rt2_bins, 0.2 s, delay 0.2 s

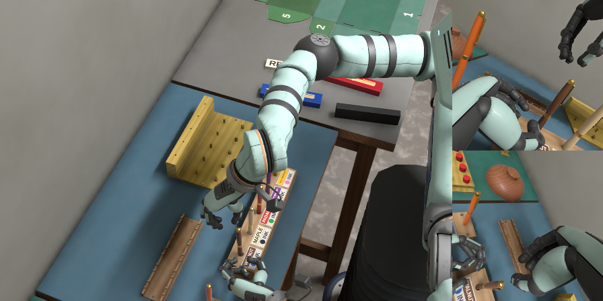R 467 195 1025, -16 -6 -99, 93 34 -17, 16, tips 13 25 104, 18 54 105, 3 54 105. L 432 211 929, 32 -92 -23, -94 -33 1, 8, tips 14 -25 90, 15 -54 91, 6 -37 62. Base. Camera 319 777 1999, 15 -60 -78, -97 -24 0

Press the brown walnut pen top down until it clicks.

0 127 128 123 128 128 128 204 128 128 128 128 128 128 128 128 128 128 128 128 128 128 128 228 128 128 128 128 128 128 128 128 128 128 128 128
